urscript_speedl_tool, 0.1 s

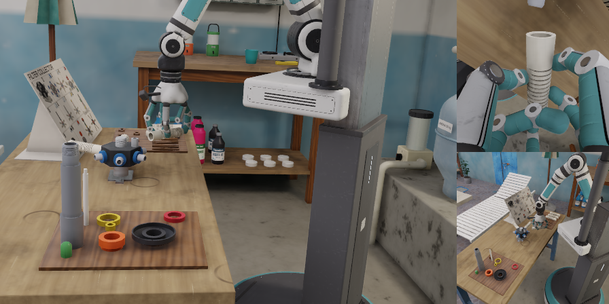R -151 380 1532, 0 100 1, 11 -1 99, 55, tips 0 -19 145, 40 -11 147, 15 22 148, -36 49 146, 20 7 93. Base. Camera 482, 2 27 96, 100 -6 0

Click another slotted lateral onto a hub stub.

speedl(in_tool([-0.012, -0.046, 0.100, 0.01, 0.02, 0.38]), a=5)
rq_move(190)
set_thumb([0.000, 0.000, 0.000])
set_index([0.000, 0.000, 0.000])
set_middle([0.000, 0.000, 0.000])
set_ring([0.000, 0.000, 0.000])
set_little([0.000, 0.000, 0.000])
set_base([0.000, 0.000, 0.00])
